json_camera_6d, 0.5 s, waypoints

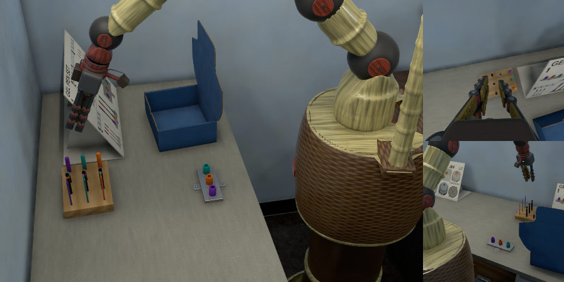R -362 -56 1555, -39 74 55, -4 -61 79, 25. Base. Camera 1193, 0 -79 -61
{"arm": {"position": [-0.362, -0.056, 1.555], "rotation": [-0.920, -0.287, -0.266, -0.037, -0.613, 0.789], "gripper": 0.025}, "base": [0.000, 0.000, 0.000]}

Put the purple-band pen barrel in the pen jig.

{"arm": {"position": [-0.366, 0.071, 1.655], "rotation": [-0.916, -0.295, -0.273, -0.037, -0.614, 0.788], "gripper": 0.025}, "base": [0.000, 0.000, 0.000]}
